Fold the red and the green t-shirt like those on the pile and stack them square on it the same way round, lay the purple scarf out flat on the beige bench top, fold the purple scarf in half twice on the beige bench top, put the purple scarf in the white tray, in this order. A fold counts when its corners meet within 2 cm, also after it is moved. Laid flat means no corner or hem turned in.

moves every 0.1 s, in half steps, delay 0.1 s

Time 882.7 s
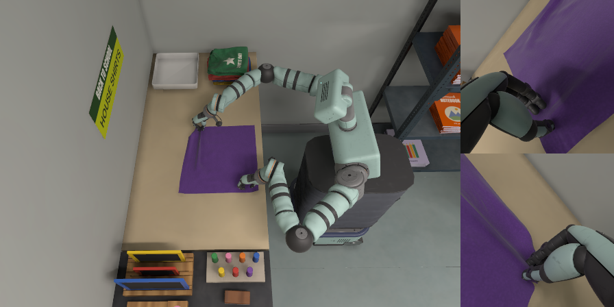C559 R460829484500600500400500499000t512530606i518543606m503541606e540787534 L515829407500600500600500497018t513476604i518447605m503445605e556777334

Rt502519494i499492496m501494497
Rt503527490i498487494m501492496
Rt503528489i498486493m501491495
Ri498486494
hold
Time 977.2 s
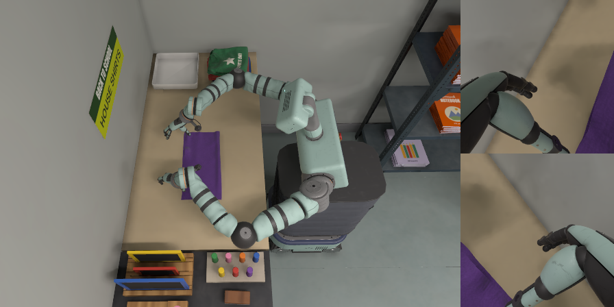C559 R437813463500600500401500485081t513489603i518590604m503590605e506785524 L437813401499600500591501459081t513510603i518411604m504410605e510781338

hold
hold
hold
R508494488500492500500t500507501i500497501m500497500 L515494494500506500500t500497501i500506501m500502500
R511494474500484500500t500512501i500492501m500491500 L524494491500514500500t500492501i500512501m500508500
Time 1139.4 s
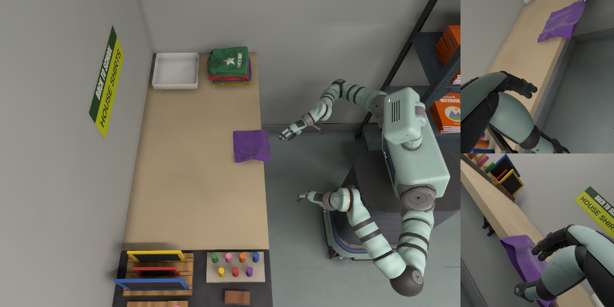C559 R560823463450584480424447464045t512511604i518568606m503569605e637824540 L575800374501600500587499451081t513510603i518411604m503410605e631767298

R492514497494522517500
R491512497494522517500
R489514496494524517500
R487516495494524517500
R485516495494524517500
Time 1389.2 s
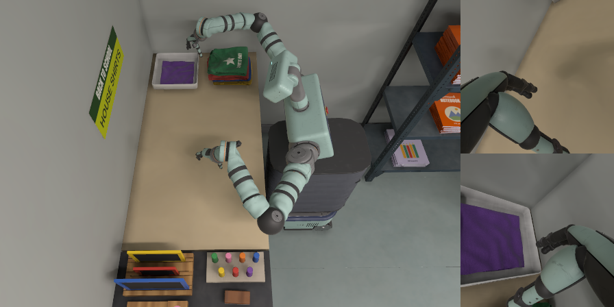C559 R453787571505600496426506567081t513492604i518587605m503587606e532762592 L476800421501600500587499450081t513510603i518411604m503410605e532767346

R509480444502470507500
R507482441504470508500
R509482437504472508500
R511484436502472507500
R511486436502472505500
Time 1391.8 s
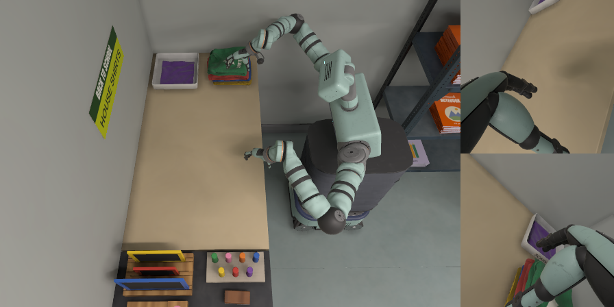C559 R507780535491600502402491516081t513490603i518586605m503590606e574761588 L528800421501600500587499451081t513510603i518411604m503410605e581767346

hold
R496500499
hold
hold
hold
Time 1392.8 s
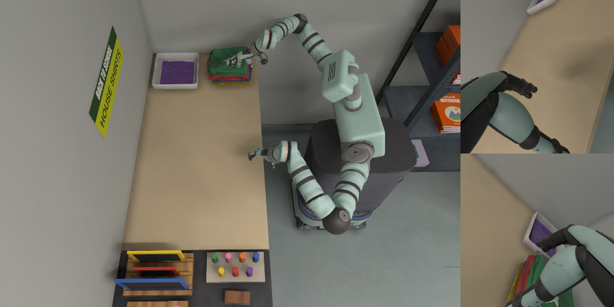C559 R509781535492600502402492516081t513490603i518587605m503590606e579761588 L530800421501600500587499451081t513510603i518411604m503410605e586767346

hold
hold
hold
hold
hold
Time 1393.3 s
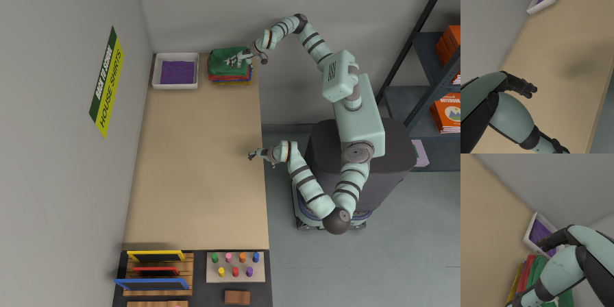C559 R510780535492600502402492516081t513490603i518587605m503590606e579761588 L530800421501600500587499451081t513510603i518411604m503410605e587767346

hold
hold
hold
hold
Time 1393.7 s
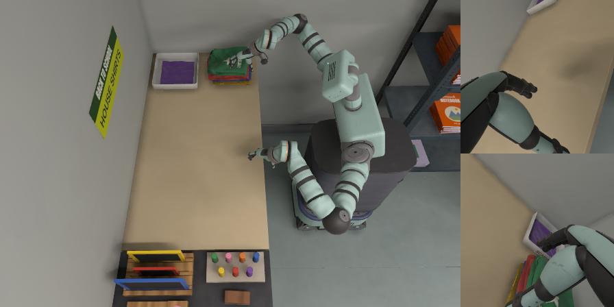C559 R510780535492600502402492516081t513490603i518587605m503590606e579761588 L530800421501600500587499451081t513510603i518411604m503410605e587767346

hold
hold
hold
hold
hold
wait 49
done
